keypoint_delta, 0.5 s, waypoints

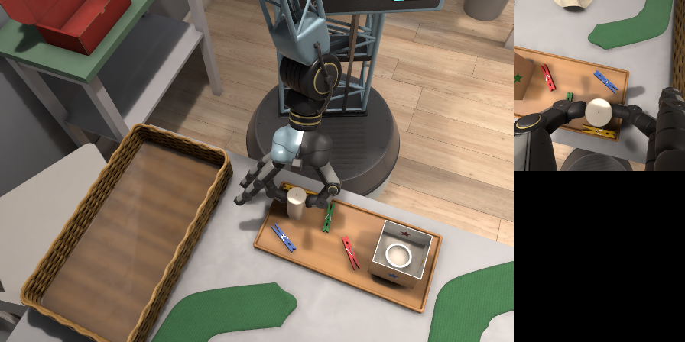R 11 817 387, -12 86 -50, -97 0 24, 34, tips 0 -31 157, 30 111 168, 0 27 159, -30 117 163. Camera 889, -7 87 49, 100 9 0

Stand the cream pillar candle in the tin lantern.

R510448493489501505517501496t500506498i500498502m500491496r500485510
